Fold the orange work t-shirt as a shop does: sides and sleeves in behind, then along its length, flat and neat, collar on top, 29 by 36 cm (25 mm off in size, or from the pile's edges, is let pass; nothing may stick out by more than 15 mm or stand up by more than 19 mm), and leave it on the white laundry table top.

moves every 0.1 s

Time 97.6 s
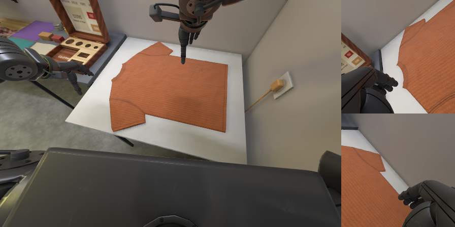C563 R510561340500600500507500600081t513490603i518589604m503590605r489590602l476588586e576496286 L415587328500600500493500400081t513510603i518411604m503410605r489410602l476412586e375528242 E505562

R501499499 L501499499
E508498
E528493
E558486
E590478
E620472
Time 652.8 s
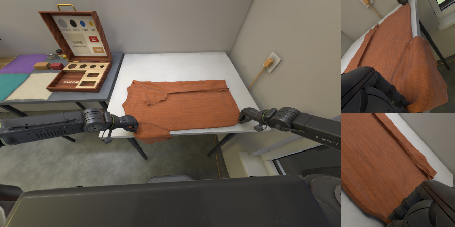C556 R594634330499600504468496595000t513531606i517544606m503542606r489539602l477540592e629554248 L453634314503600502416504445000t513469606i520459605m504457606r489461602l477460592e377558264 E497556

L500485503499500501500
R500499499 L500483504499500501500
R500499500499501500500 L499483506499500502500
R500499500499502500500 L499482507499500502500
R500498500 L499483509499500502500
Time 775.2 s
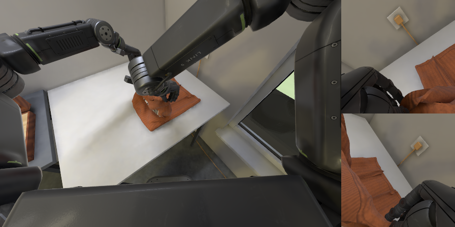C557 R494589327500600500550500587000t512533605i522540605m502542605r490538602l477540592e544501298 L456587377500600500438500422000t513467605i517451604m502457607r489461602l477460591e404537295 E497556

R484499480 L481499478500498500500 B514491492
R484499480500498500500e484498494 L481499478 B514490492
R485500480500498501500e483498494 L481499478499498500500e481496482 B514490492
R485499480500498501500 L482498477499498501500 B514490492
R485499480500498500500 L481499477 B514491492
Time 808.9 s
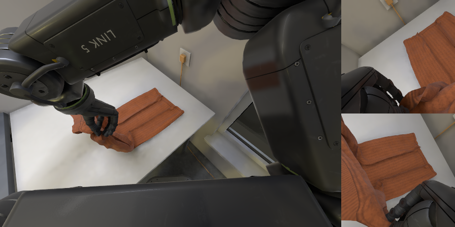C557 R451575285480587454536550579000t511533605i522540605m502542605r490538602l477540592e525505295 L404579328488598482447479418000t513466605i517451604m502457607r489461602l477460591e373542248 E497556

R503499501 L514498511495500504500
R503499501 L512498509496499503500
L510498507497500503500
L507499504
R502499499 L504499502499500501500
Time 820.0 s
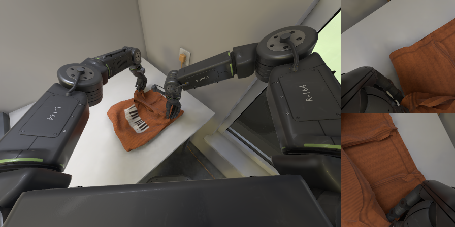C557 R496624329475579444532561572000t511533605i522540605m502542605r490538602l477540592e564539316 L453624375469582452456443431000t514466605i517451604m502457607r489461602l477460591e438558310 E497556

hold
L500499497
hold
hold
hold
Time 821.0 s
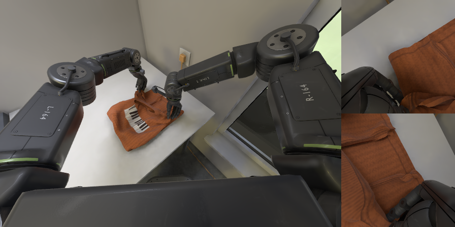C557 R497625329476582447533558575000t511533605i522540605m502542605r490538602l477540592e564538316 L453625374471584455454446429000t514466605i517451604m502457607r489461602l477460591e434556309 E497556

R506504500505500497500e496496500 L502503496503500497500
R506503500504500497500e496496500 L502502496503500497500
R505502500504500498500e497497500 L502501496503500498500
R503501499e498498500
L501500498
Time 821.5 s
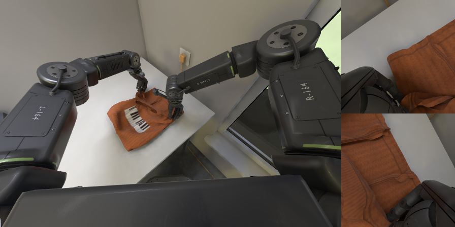C557 R499627329479585452535552578000t511533605i522540605m502542605r490538602l477540592e563536315 L454626373473587458453450427000t514466605i517451604m502457607r489461602l477460591e429555308 E497556

hold
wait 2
R501499500t503521492i494491496 L501499499
R502499500501500499500t503513495i495495498m501500499r499505500l499504501 L501499500501500499500t500488495i500503499m501504497r499496500l499495501
R502499501502500499500t502498498i497508500m500509500r499511501l498513501 L502499501502500499500t499503498i501496500m501491499r500490500l499487501
R502499502503500499500t504488500i500516500m501512500r499518500l499519500 L502499501502500499500t499513500i501491501m501484500r499483500l500482501
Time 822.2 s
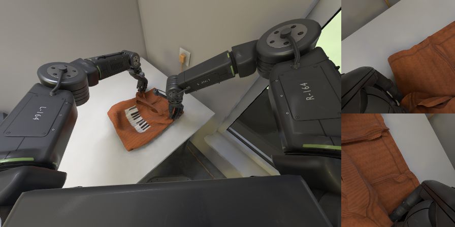C557 R500627330479586453535551578000t509533604i518543606m502545605r489543603l476544593e563536315 L454627374474587459452452427002t514466604i517449605m503455607r489457602l476455592e429556308 E497556

R502499503503500499500t504486500i499517500m501514499r500513500l501516499 L502498501502500499500t499515500i501491501m501485499r500487500
R503499503503500499500t502487500i500514499m501510500r501507499 L502498502502500498500m500491499r501492500l501493499
R503499503503500499500t500494500i500505500r501505500 L502498502503500498500t500505500i500498500r501495500l501496499
R502499502503500499500t500499500 L502499502m500500499
R502499502503500499500r500503500 L502499501502500499500
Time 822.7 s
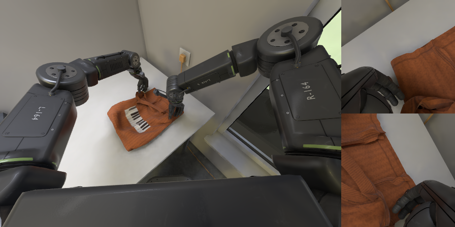C557 R501627331480588457536548580028t513519604i518560605m503559605r490558602l477560592e563535315 L455626375476589462451455425027t513480604i518441605m503441605r490442602l477440592e429556308 E497556

Ri500499500 L502499501502500499500
R501499501502500499500m500499500
R501499500
hold
hold
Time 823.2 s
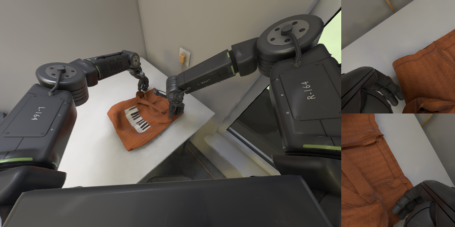C557 R501627332482589459536545581026t513520604i518559605m503558605r490559602l477560592e562534315 L456626376477590464451457424027t513480605i518441605m503441605r490441602l477439592e429556308 E497556

R501496499501500499500 L502500498503500498500e496498499
R502493499503500499500 L503500498507500496500e488495498
R503489498505500498500 L505500498510500494500
R504486497506500497500 L506500499512500492500
R504485497507500497500 L507501499514500491500
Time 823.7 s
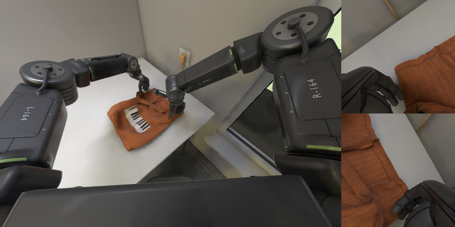C557 R502623332484592464538540584026t513520604i518559605m503558605r490559602l477560592e562531314 L458627377483595475448470420027t513480605i518441605m503441605r490441602l477439592e423553307 E497556

R504484496507499497500 L507501500515500490500
R504483495507498497500 L508500501512500492500
R504482494506497497500 L509499503508500494500
R504482492506496497500 L509499505505500496500
R504482492506496498500 L510500506503500497500
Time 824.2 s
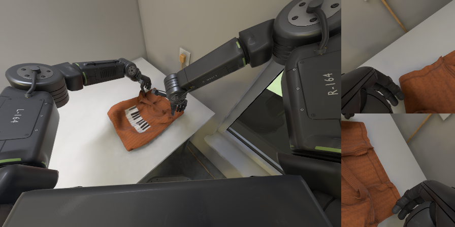C557 R504616330489596473536529589026t513520604i518559605m503558605r490559602l477560592e562524312 L461627379493599489446487417027t513480605i518441605m503441605r490441602l477439592e417554304 E497556

R503482490507496498500 L509500506503500498500
R503482489506496497500 L509500506
R502483488506496497500 L509499506502500499500
R501484487506496497500 L509499506
R501485486506496498500e496484492 L508498506
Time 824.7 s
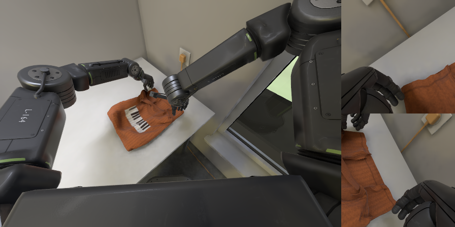C557 R505609327493598481532520593026t513520604i518559605m503558605r490559602l477560592e562518309 L465628382494599491446489417027t513480605i518441605m503441605r490441602l477439592e420556305 E497556

R501485485506496498500 L508498506
R501487485505497498500 L507497505
R500488486504497498500 L506496504
R500490488504497499500 L505497504
R500492490503498499500 L505497503
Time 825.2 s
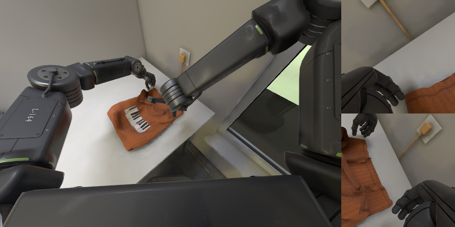C557 R505603321497599489527512596026t513520604i518559605m503558605r490559602l477560592e561512306 L468626385494599491446489417027t513480605i518441605m503441605r490441602l477439592e424556307 E497556

R500495493
R500497496
hold
hold
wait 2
R500499499499500500500 L499492500t500502500i500497500m500497500r500497500l500497500e503496502
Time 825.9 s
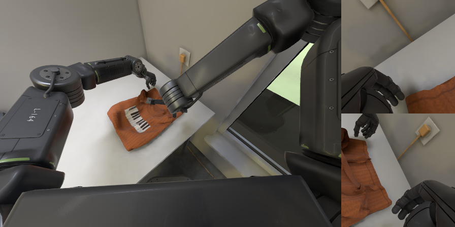C557 R505603320497599490527511596026t513520604i518559605m503558605r490559602l477560592e560510305 L468626385494599491446490417027t513480605i518441605m503441605r490441602l477439592e425557307 E497556

R499499499498500501500 L498486501t500508500i500492500m500491500r500491500l500492500e501491500
R499499499496500502500 L497479501499499501500t500508500i500492500
R499500499495501502500 L497476501l500494500
R499499500494501502500 L496473501498500502500t500503500
R498500499494501502500 L496471501498500502500
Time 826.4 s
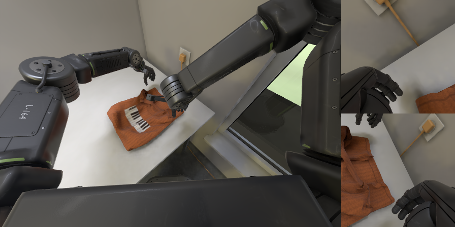C557 R505602320495598483527518595026t513520604i518559605m503558605r490559602l477560592e562511306 L467617386493599490447488416043t513488605i518433605m503433605r490433602l477430592e425551307 E497556

R498500499493501502500 L495471499496500502500
R498500499493502503500 L494471497495500503500
R498500500493502503500 L490472492493500505500
R498500499492502503500 L486473487491500506500
R497499499492501503500 L482474480490500507500
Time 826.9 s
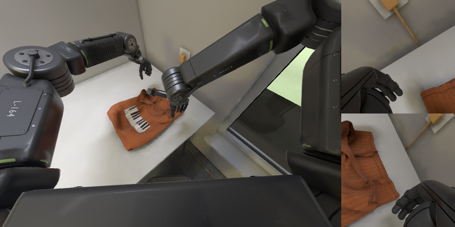C557 R503602319491596472529529591026t513520604i518559605m503558605r490559602l477560592e565513306 L462605384487597480448477418044t513489605i518433605m503433605r490432602l477430592e424545307 E497556

R497499499492501503500 L478475476490500507500e490479495
R497500499492502503500 L476479473489500507500
R498500499491502503500 L476482473490500506500
R498500499491502503500 L477485473490500506500
R498500500492501503500 L477487474491500505500
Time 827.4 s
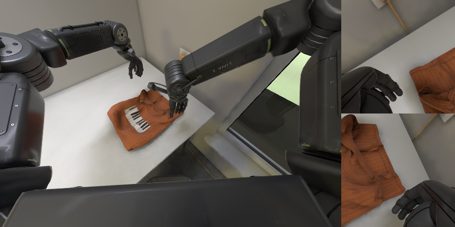C557 R502603319486591461529542586026t513520604i518559605m503558605r490559602l477560592e568517308 L452597373479592467451460423044t513489605i518433605m503433605r490432602l477430592e418538303 E497556

R497500499492501503500 L477490474492500505500
R497500499493501503500 L477491475493500505500
R498500499493502503500 L478493476493500505500
R498500499493502502500 L480493477494500504500
R499500499494502502500 L482495478494500503500e488492491
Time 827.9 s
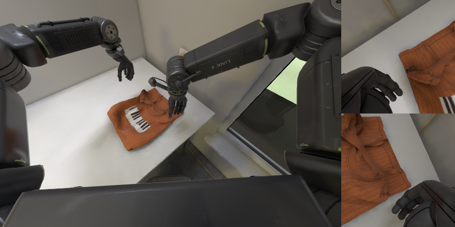C557 R501603319482585451529552580026t513520604i518559605m503558605r490559602l477560592e570520309 L443594362473587458454450427044t513489605i518433605m503433605r490432602l477430592e410534299 E497556

R499500499494501502500 L483496479495500503500e491489492
R499500499495501502500 L484498482495500503500e495488493
R499500499496500502500 L487499485496500503500e496491494
L492499490
L496499494
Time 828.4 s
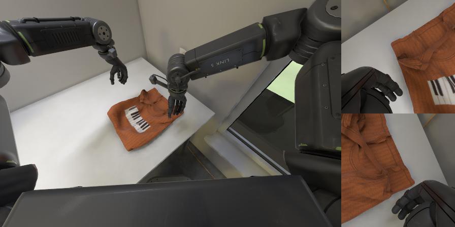C557 R500603319479582446529558576026t513520604i518559605m503558605r490559602l477560592e571523310 L437593356470583453455444430044t513489605i518433605m503433605r490432602l477430592e407529295 E497556

hold
hold
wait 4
L502500500
hold
hold
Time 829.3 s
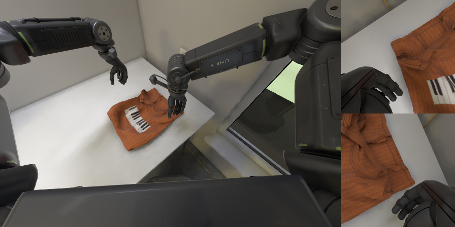C557 R500603319479582446529558576026t513520604i518559605m503558605r490559602l477560592e571523310 L437593356470583453455444430044t513489605i518433605m503433605r490432602l477430592e407529295 E497556

hold
hold
L502501499502500499500t500505500i500495500m500495500r500494500l500495500
L504504499505500497500t500511500i500489500m500489500r500489500l500491498
L506507500507500495500t500516500i500484500m500484500r500484500l500488496
L508509500508501494500t500514499i500489500m500486500r500487500l500491496
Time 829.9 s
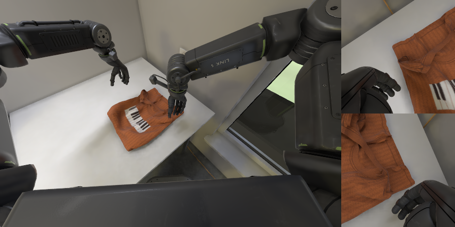C557 R500603319479582446529558576026t513520604i518559605m503558605r490559602l477560592e571523310 L438595356473586458453450427070t513502605i518419606m503420605r490419603l477422590e405530294 E497556

L509511500509501493500i500492500m500492500l500494497
L510512500511501493500t500503500l499494497
L510514500512501492500
L510515501513501491500l499496498
L510516501513501490500
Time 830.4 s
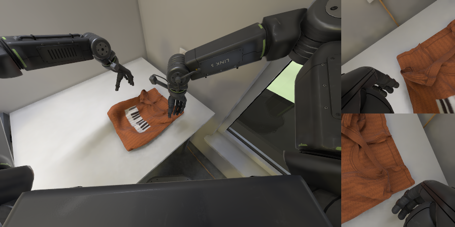C557 R500603319479582446529558576026t513520604i518559605m503558605r490559602l477560592e571523310 L443601358482595473447468421080t513507604i518414605m503415605r490414603l477416588e399533291 E497556

L511517501514501490500
L511518501514501490500
L511518501514500490500e490510493
L510519501514501490500
L509518501515501490500
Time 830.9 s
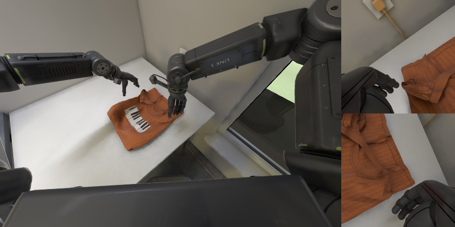C557 R500603319479582446529558576026t513520604i518559605m503558605r490559602l477560592e571523310 L448609359496600494444493418080t513507604i518414605m503415605r490414603l477416588e394538287 E497556

L509519501515501490500
L509519501514501490500
L509519501513501490500
L507518502513501491500
L507517502511501493500
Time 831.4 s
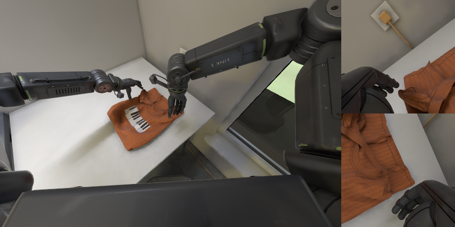C557 R500603319479582446529558576026t513520604i518559605m503558605r490559602l477560592e571523310 L451617361510598514443518420080t513507604i518414605m503415605r490414603l477416588e391545285 E497556

L507516501508500494500
L506515501506500496500
L505514501505500496500
L505512501505500497500
L504510501504500497500
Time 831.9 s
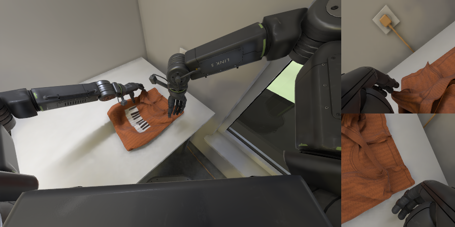C557 R500603319479582446529558576026t513520604i518559605m503558605r490559602l477560592e571523310 L454624363516596523444528422080t513507604i518414605m503415605r490414603l477416588e389556283 E497556

L502506501
L501503500
hold
hold
hold
L502500501
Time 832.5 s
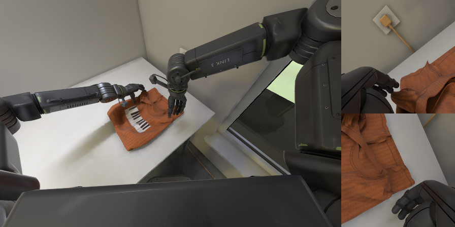C557 R500603319479582446529558576026t513520604i518559605m503558605r490559602l477560592e571523310 L454625363517596524445530422080t513507604i518414605m503415605r490414603l477416588e389559283 E497556

L504500503
L506501504
L507501505
L507501506
L508501507
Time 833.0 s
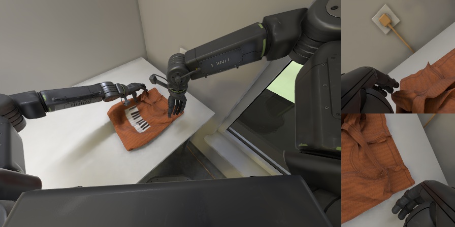C557 R500603319479582446529558576026t513520604i518559605m503558605r490559602l477560592e571523310 L456626366518596524445530422080t513507604i518414605m503415605r490414603l477416588e391560285 E497556

L508500508501500501500
L509500508
L510499508
L511499508
L511498509
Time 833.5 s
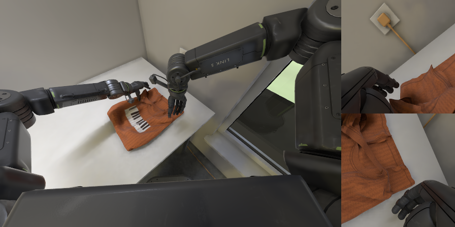C557 R500603319479582446529558576026t513520604i518559605m503558605r490559602l477560592e571523310 L460626370517596524444530422080t513507604i518414605m503415605r490414603l477416588e395560289 E497556

L512498509
L512498509
L513498509500500500500
L513498509
L514499509499500501500e519492516
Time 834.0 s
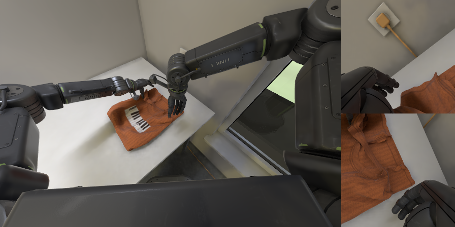C557 R500603319479582446529558576026t513520604i518559605m503558605r490559602l477560592e571523310 L465626374517596524444529422080t513507604i518414605m503415605r490414603l477416588e400560293 E497556

L514499509498500501500e520490516
L514500510498500502500e522488516
L514500510498500502500e523491516
L514500510498500502500e523492515
Re498500500 L515500510e523492514
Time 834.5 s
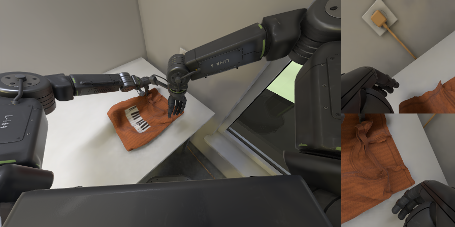C557 R500603319479582446529558576026t513520604i518559605m503558605r490559602l477560592e571523310 L471626379515597520444525421080t513507604i518414605m503415605r490414603l477416588e408556299 E497556

L515500510499500502500e524492513
L515499510499500502500e524493512
L515500510498500502500e523501511
L515500510
L514501509498500501500
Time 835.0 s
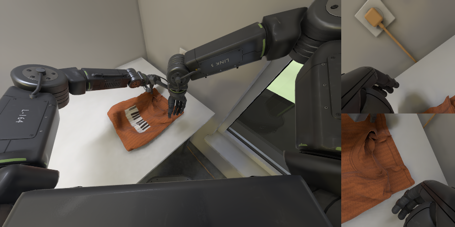C557 R500603318479582446529558576026t513520604i518559605m503558605r490559602l477560592e571522310 L477627384513598518443522421080t513507604i518414605m503415605r490414603l477416588e417555304 E497556

L512501507
L509500505499500501500e511510504
L506497503499500502500
L505495501498500502500
L504492501
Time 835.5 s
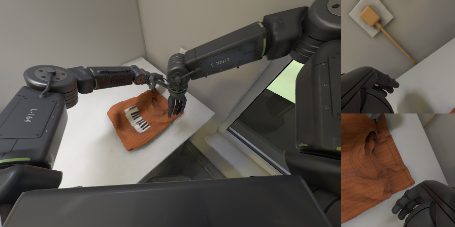C557 R500603318479582446529558576026t513520604i518559605m503558605r490559602l477560592e571522309 L480626386510598515442519420080t513507604i518414605m503415605r490414603l477416588e422556306 E497556

L503489500498500501500
L502488500
L501487499498500501500
L501487499
L501488499499500501500
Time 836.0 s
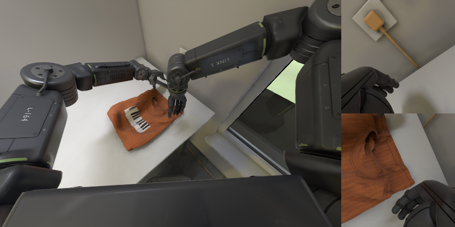C557 R500603318479582446529558576026t513520604i518559605m503558605r490559602l477560592e571522309 L481621387509599513442516420080t513507604i518414605m503415605r490414603l477416588e422554306 E497556

hold
hold
hold
hold
R500502501502501499500t500498500i500502500m500502500r500502500l500502500 L497496497499500501500t500497500i500501500m500503500r500502500l500504502
R499504502504502498500 L495493495498500502500t500491500i500507500m500509500r500508500l500508504
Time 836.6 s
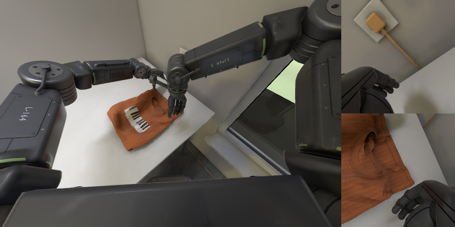C557 R500603319479582447529557577026t513520604i518559605m503559605r489559602l477561592e571522309 L480620387509599512442515420079t513506605i518415606m503415605r490415603l477417588e422553306 E497556

R498507504506503496500m500502500l500502500 L492490493497499503500t500488500i500510500m500512500r500511500l500511503
R497508505508504496500 L490489492496499503500t500489500i500510500m500512500r500511500l500511502
R496510506510505495500 L488489491495500504500t500489500i500510500m500512500r500511500
R496512506511505494500 L487490490495500504500t500490500i500510500m500510500r500511500l500505500
R496513507511505494500 L486491490494500504500t500496500i500509500m500505500r500504500l500504500
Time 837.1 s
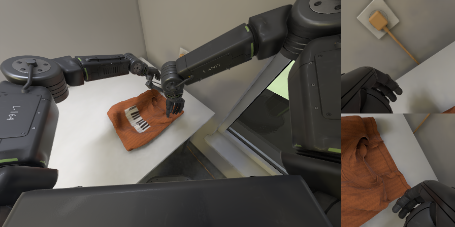C557 R499608322483590459538544581030t513518604i518561605m503560605r489561602l477562592e564520310 L475616383503600506442506419043t513488605i518432606m503434605r490433603l477432592e419549305 E497556

R496513508512505494500e477504505 L485493489494500504500t500497500i500504500m500503500r500504500
R496513508512505494500e479509506 L485495488494500504500
R496514508512505494500e478511506 L484497487495500504500t500492499i500503499m500503499
R496514507512505494500e476509505 L485499487495500504500t500500499i500502500m500501500
R496513507512505494500 L485501487495500503500t500494499i500505499m500502499
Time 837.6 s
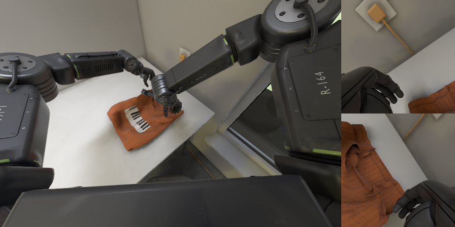C557 R497614326489597477547526584030t513518604i518561605m503561605r489561602l477562592e555523312 L468615378498600497442496418035t513484604i518437605m503437605r490435603l477434592e415547303 E497556

R496512506511505494500 L486502488496500503500t500502500i499500500m500499500
R496511506510505495500 L488502488496500503500i500499500
R497509505509504496500e477502499 L489502490
R498507504507503497500e479500498 L492503491497500502500
R499504502505502498500 L495502494
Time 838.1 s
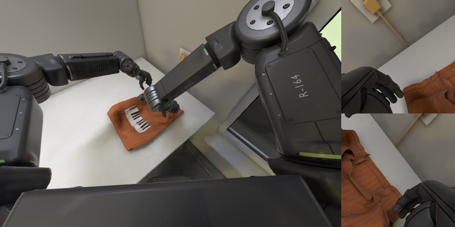C557 R496618329494599489553512584030t513518604i518561605m503561605r489561602l477562592e544524312 L464616374495600493442491419036t513485604i518437605m503436605r490435603l477434592e411546301 E497556

hold
hold
hold
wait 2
R499502498 L500502498501500500500t500499500i500501500r500503500l500503500
R498504498501500499500 L499505497502500499500t500494499i500503499m500501500
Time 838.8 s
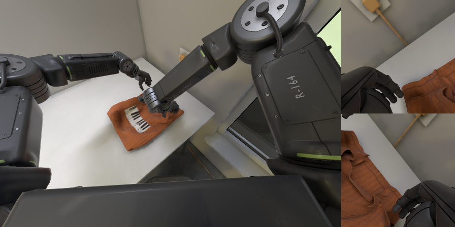C557 R495619330495600492554510583030t513518604i518561605m503561605r489561602l477562592e542524312 L463617374494600492442490419036t513485604i518437605m503436605r490437603l477436592e411546301 E497556

R497507497502499498500 L498508496t500498500i500502500l500501500e497503498
R496508497503499498500e492512503 L498510495503500498500t500497500i500502500l500501500e497503498
R496509497504499498500e493516504 L498511495503500498500t501491499i500505500m500503500
R497510497504500498500e495519505 L498513496504500497500t500500501i500501500m500500501
R498511498504500498500e494518504 L499514497i500499500m500501500
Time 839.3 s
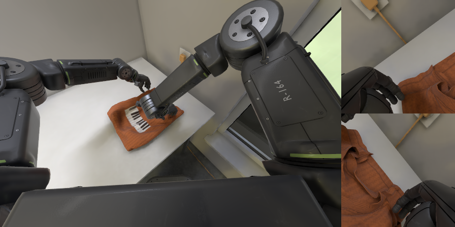C557 R494623329498600496554504584030t513518604i518561605m503561605r489561602l477562592e539529313 L462622372497600497442496418026t513478604i518441605m503438605r490438603l477437592e409547300 E497556

R499511498503500498500e496517504 L500515497503501498500t499505501
R500512499e500519505 L500515497m500501500
R500512499501500499500e501519505 L501514498502500499500
R501511499e501518504 L501513499
R501510499501500500500e503518504 L501512499501500499500
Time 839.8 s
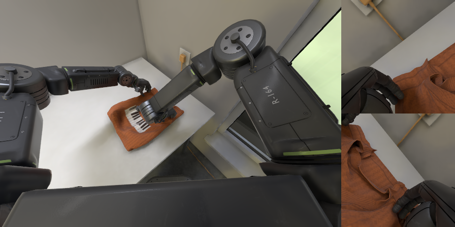C557 R493628329500600498554501584030t513518604i518561605m503561605r489561602l477562592e539536315 L462628372499600499442499419031t513482605i518439605m503439605r490438603l477437592e408551300 E497556

R501509499501500500500 L501511499
R501507499501500500500 L501508499
R501505499 L501505498501500500500
hold
hold
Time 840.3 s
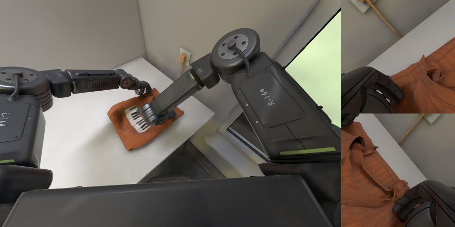C557 R493631329500600499554500584030t513518604i518561605m503560605r489561602l477562592e539540315 L462631372500600500442500419031t512482605i518439605m503439605r490438603l477437592e409553300 E497556

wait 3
L501500499
R501500499
L501501499
L501501499
R501501499 L501501499
L501501499
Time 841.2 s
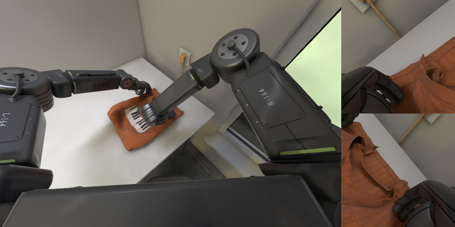C557 R493631329500600499554500584030t513518604i518561605m503560605r489561602l477562592e539540316 L462632372500600500442500419031t512482605i518439605m503439605r490438603l477437592e409553300 E497556

L501501498
L501501498t500501500
R501501499 L501501498
L500501499
L500501499
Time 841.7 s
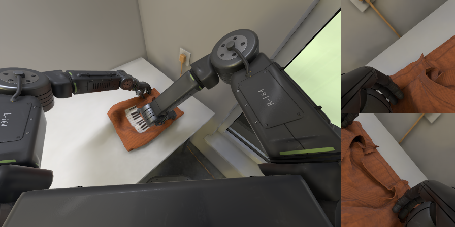C557 R493632329500600499554500584030t513518604i518561605m503560605r489561602l477562592e539541316 L462632372500600500442500419031t512483605i518439605m503439605r490438603l477437592e409554300 E497556

L501501499
Lt500500499
L501501498
hold
hold
L501500499
Lt501501501
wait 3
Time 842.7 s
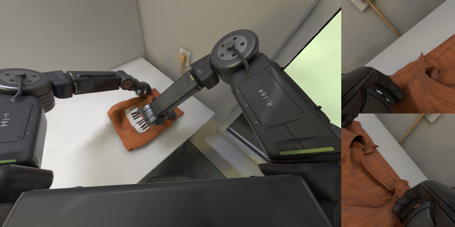C557 R493632329500600499554500584030t513518604i518561605m503560605r489561602l477562592e539541316 L462633372500600500442500419031t513483604i518439605m503439605r490438603l477437592e409554300 E497556

R501501499 L501501499
hold
hold
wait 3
R500500500 L501501498
hold
